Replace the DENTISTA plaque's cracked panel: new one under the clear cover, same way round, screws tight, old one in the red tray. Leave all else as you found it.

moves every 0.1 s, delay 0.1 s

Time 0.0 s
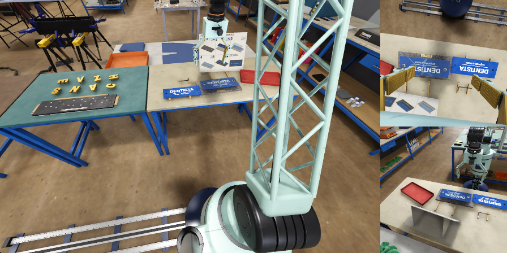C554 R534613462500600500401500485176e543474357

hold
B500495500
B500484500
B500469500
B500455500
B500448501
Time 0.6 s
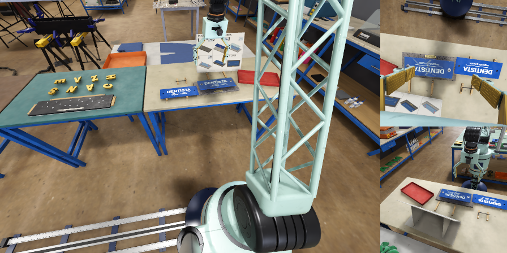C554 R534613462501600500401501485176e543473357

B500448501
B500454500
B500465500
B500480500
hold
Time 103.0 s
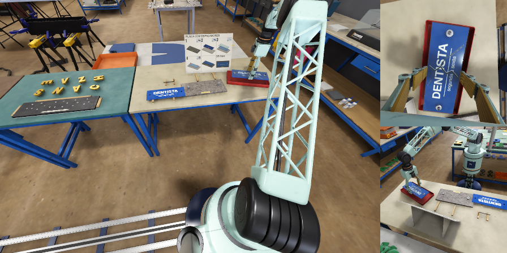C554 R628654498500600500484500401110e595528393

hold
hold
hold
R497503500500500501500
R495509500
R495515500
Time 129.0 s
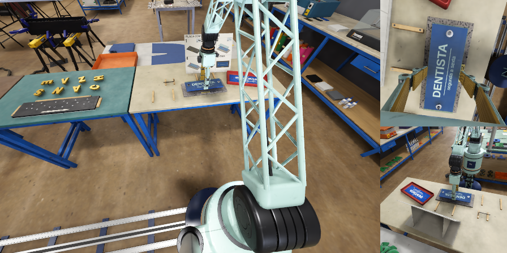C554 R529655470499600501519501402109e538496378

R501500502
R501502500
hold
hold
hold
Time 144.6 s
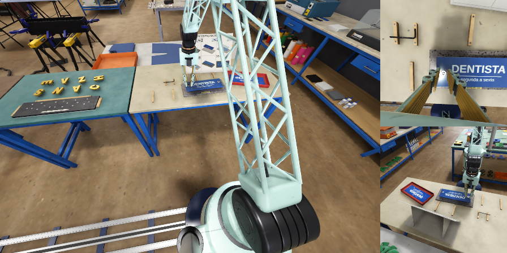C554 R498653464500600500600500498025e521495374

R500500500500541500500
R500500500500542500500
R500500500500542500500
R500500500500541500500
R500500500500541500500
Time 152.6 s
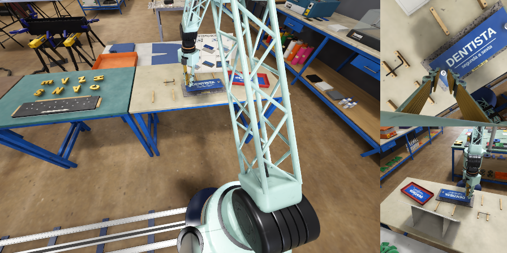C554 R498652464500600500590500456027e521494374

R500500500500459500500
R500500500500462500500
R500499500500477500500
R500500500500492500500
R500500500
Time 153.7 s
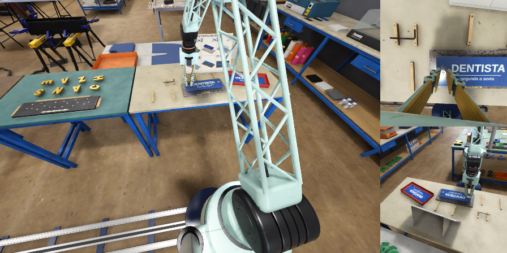C554 R498652464500600500600500500009e521494374

R500500500500540500500
R500500500500541500500
R500500500500541500500
R500500500500541500500
R500500500499541500500
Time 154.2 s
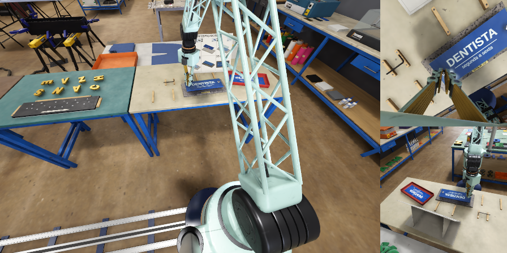C554 R498652464500600501574501433008e521494374

R500500500499540500500
R500500500500540500500
R500500500501541500500
R500500500500541500500
R500500500499541501500
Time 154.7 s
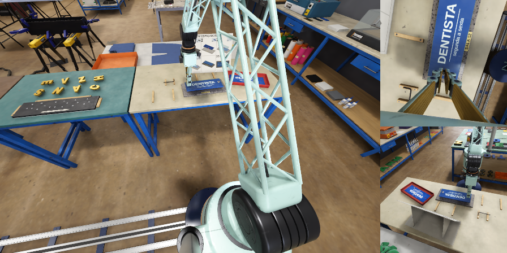C554 R498652464500600501508501400008e521494374

R500500500499541500500
R500500500500541500500
R500500500500540500500
R500501500500540500500
R500501500500541500500
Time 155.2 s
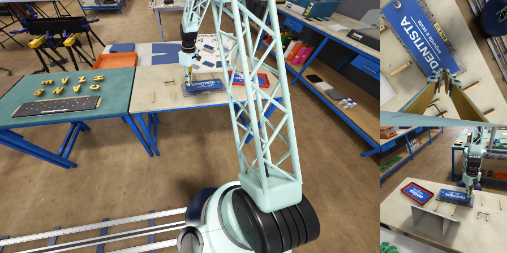C554 R498652464500600500438500422008e521494374

R500501500500541500500
R500501500500540501500
R500501501500541500500
R500501501500541500500
R500501501500540500500
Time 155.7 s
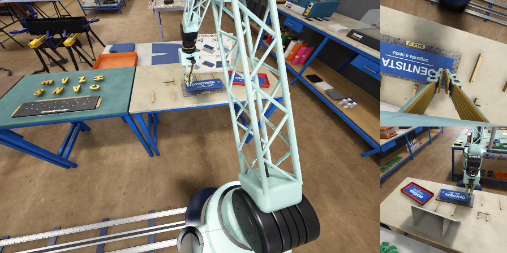C554 R498652464500600500401500487008e520494374

R500501500500540501500
R500501501500541501500
R501501501500541500500
R501501501500541500500
R500501500500540500500
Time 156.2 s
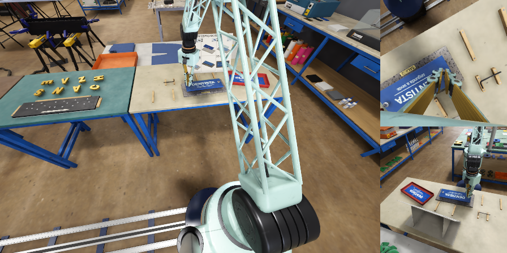C554 R498652464500600500419500558008e521494374

R500501500500541500500
R500501500500541500500
R501501500500541500500
R501501500500540500500
R501501500500541500500
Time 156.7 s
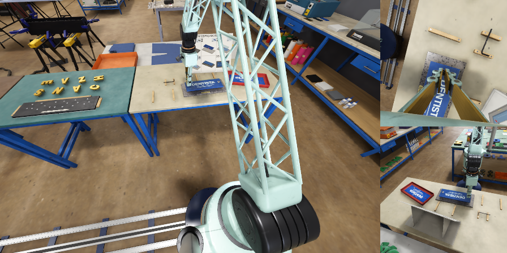C554 R498652464500600500481500598008e521494374

R501501500500541500500
R501501500499541500500
R501501500499540500500
R501501500500540500500
R501501500501541500500
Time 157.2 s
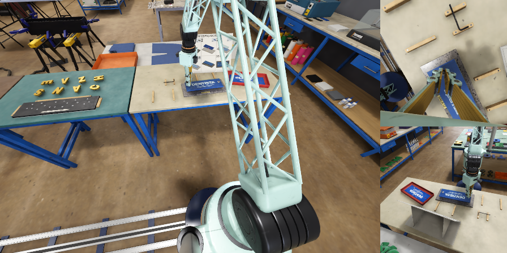C554 R498652464500600499553501585008e521494374

R501501500500541500500
R501501500499538500500
R500501500499524500500
hold
hold
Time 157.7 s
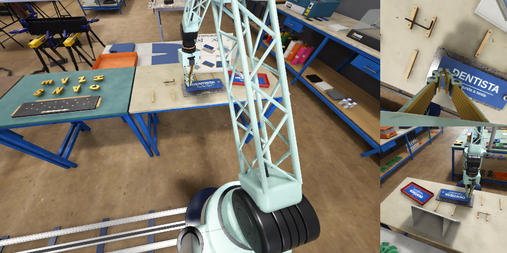C554 R498652464499600500592501540008e521494374

hold
R501501500500498500519
R501501500500494500500
R501501500500480499500
R500501500500466499500
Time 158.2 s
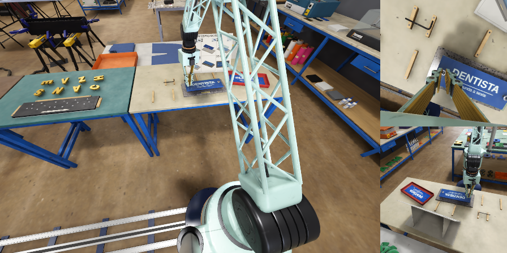C554 R498652464500600500586500551025e521494374

R499500500500460500500
R500499500500459500500
R500500500500459500500
R500500500500459500500
R500500500500459500500
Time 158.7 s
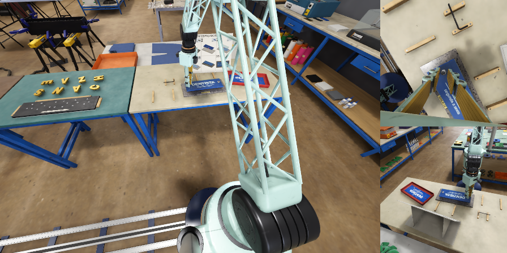C554 R498652464500600500528500596027e521494374

R500500500500459500500
R500500500500459500500
R500500500500460500500
R500500500500460500500
R500500500500459500500
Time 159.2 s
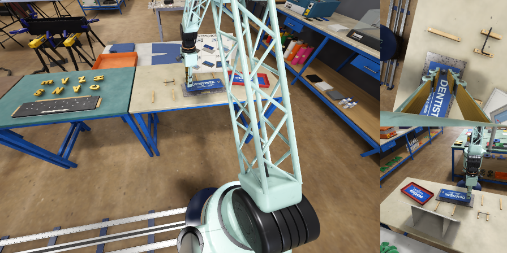C554 R498652464500600500454500589027e521494374

R500500500500459500500
R500500500500459500500
R500500500500460500500
R500500500500460500500
R500500500500459500500
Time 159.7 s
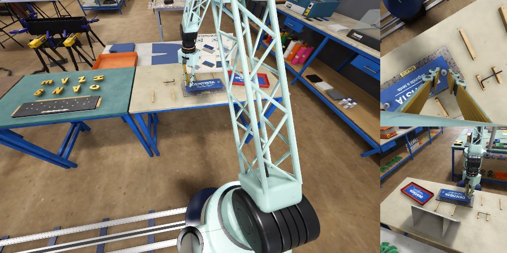C554 R498652464500600500406500533027e521494374

R500500500500459500500
R500500500500460500500
R500500500500460500500
R500500500500460500500
R500500500500459500500
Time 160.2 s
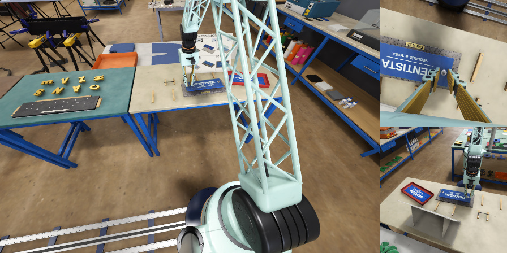C554 R498652464500600500409500460027e521494374

R500500500500459500500
R500500500500459500500
R500500500500460500500
R500500500500459500500
R500500500500459500500
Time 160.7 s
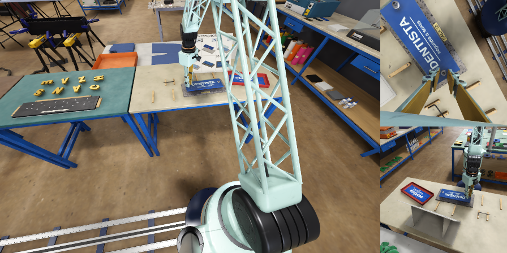C554 R498652464500600500462500408027e521494374

R500500500501460500500
R500500500501460500500
R500500500500459500500
R500500500500459500500
R500500500500460500500
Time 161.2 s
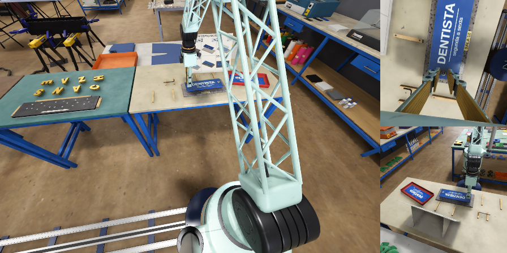C554 R498653464500600500536500407027e521494374

R500499500500460500500
R500500501500460500500
R500500500500459500500
R500500500500459500500
R500500500500460500500
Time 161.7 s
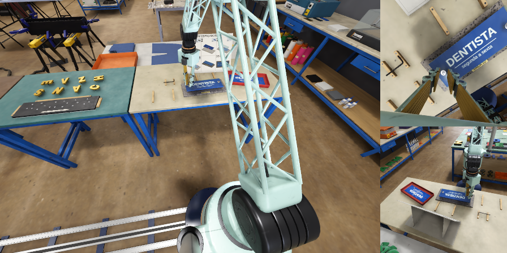C554 R498652464500600500590500456027e521494374

R500500500500460500500
R500500500500462500500
R500500500500476500500
R500500500500491500500
hold
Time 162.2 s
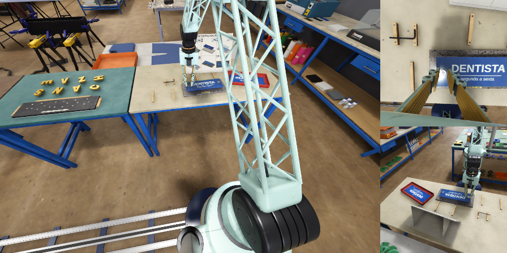C554 R498652464500600500600500507027e521494374

hold
R500501500500502500473
R500500500500506500500
R499500500500519500500
R499500500500533500500
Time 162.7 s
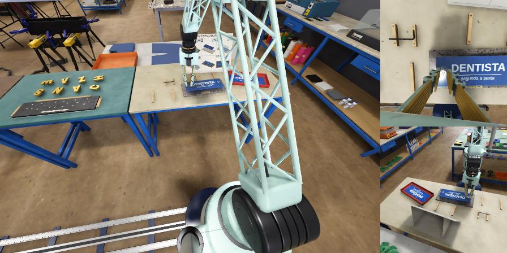C554 R498652464500600500600500494010e521494374

R500501500500540500500
R500501500500541500500
R500501500500541500500
R500501500500541500500
R500501500500541500500
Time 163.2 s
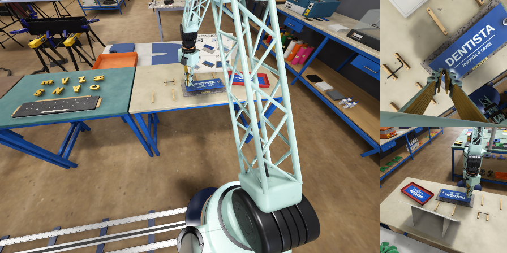C554 R498652464500600500569500427009e521494374

R500501500500541500500
R500501500500541500500
R500501500500540500500
R500501500500540500500
R500501500500541501500
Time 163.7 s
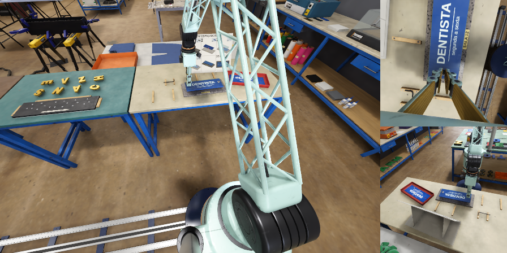C554 R498652464500600500501500400009e520494374

R500501500500541501500
R500501500500541500500
R500501500499541500500
R500501500499540500500
R500501500500540501500
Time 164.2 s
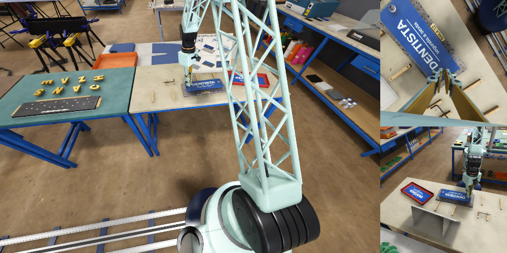C554 R498652464500600500431500427009e521494374

R500501500500541500500
R500501500500541500500
R500501500499541500500
R500501500500540500500
R500501500500540500500
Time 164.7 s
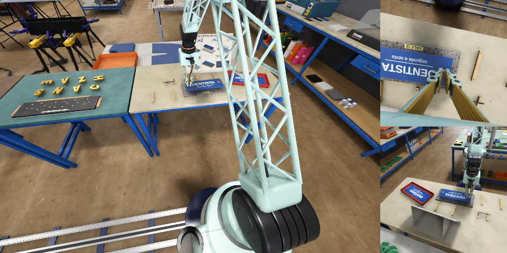C554 R498652464500600500400500494009e520494374

R500501500500541501500
R500501500500541501500
R500501500500541500500
R500501500500541500500
R500501500499540500500
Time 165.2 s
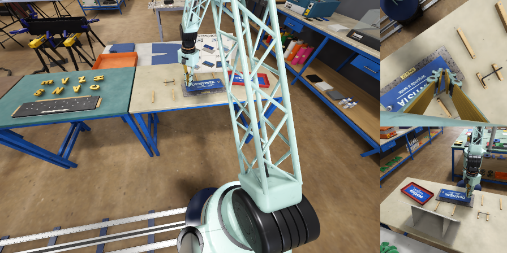C554 R498652464500600501424500564009e520494374

R500501500499541501500
R500501500500541500500
R501501500501541500500
R500501500500540500500
R500501500499541501500
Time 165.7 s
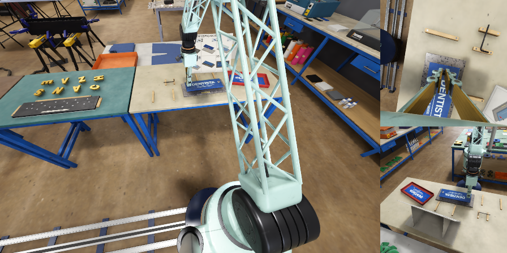C554 R498653464500600501488499599009e520494374

R500501500500541501500
R501501500500541500500
R500501500500540500500
R500501500499540500500
R500501500500541500500
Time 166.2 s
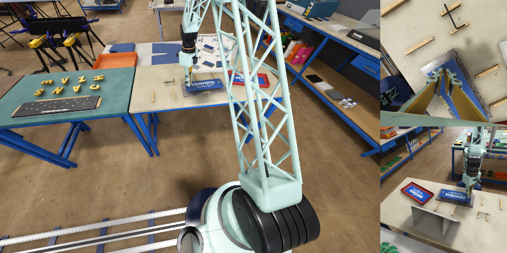C554 R498653464500600500560500580009e521494374

R500501500500541500500
R500501500500538500500
R500501500500524500500
hold
hold
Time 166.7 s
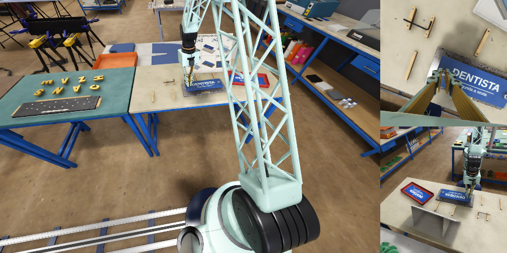C554 R498653464500600501592500540009e521494374

hold
R500501500499498500510
R500500500499493500506
R500500500500480500500
R500499500500467500500
R500499500500460500500
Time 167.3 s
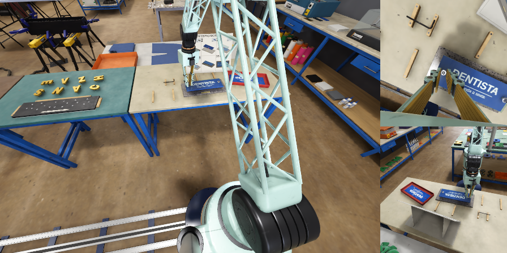C554 R498653464500600500582500557015e521494374

R500500500500458500500
R500500500500459500500
R500500500500459500500
R500500500500459500500
R500500500500460500500
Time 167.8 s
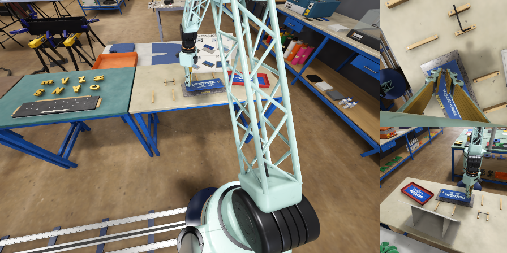C554 R498653464500600500520500598015e521494374

R500500501500460500500
R500500500500459500500
R500500500500459500500
R500500500500460500500
R500500500500460500500
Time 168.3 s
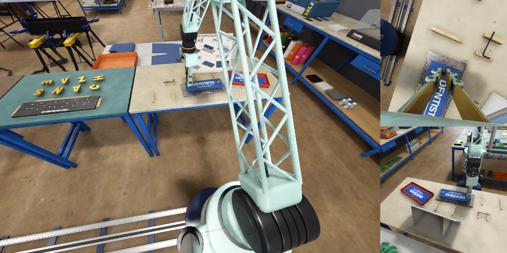C554 R498652464500600500448500585015e521494374

R500500500500459500500
R500500500500459500500
R500500500500459500500
R500500500500460500500
R500500500500460500500
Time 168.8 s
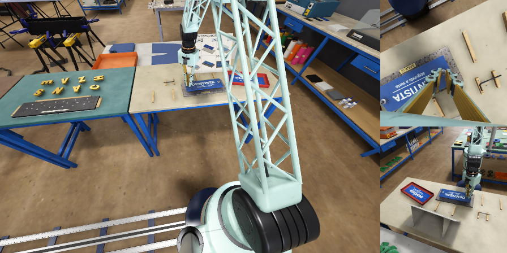C554 R498652464500600500403500526015e521494374

R500500500500459500500
R500500500500459500500
R500500500501460500500
R500500500500460500500
R500499500500459500500
